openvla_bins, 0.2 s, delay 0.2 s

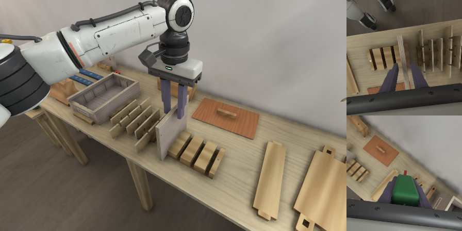R 432 -87 314, 0 40 91, 100 0 0, 42. L 2 -13 502, 0 73 68, -86 -35 37, 36. Base. Head 0 43. Camera 496, 0 -73 -68

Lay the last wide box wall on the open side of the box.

128 128 128 128 128 128 63 128 136 136 128 128 128 71 128 128 128 128 128
